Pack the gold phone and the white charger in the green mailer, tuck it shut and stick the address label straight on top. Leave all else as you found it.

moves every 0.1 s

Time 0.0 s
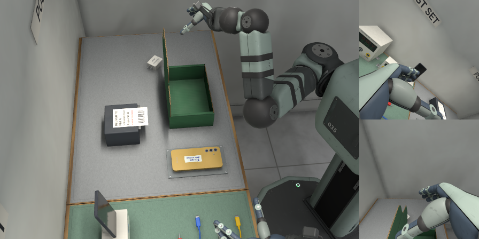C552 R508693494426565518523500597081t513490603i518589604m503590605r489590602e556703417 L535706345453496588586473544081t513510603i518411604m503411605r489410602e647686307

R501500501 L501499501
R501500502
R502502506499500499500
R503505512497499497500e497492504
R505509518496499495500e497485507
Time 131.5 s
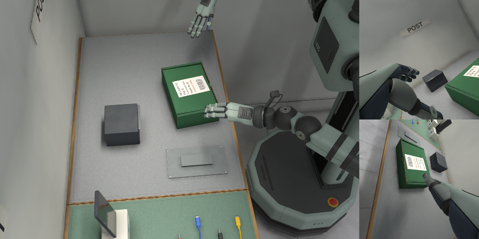C552 R528739548510598514442517421023t547587562i523621581m504625590r485620585e594656588 L534741442449577539585553506081t513510603i518411604m503410605r489410602e631718376

Rm500503496
hold
hold
hold
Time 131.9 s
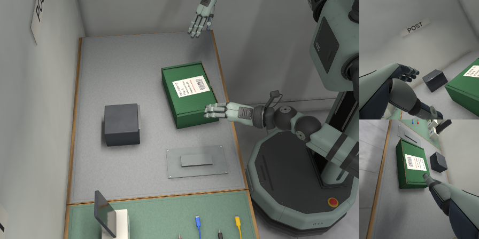C552 R528739548510598514442517421023t547587562i523621581m504626589r485620585e594656588 L534741442449577539585553506081t513510603i518411604m503410605r489410602e631718376

hold
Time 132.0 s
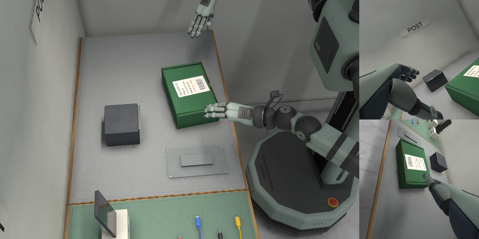C552 R528739548510598514442517421023t547587562i523621581m504626589r485620585e594656588 L534741442449577539585553506081t513510603i518411604m503410605r489410602e631718376

hold
hold
hold
hold
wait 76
done
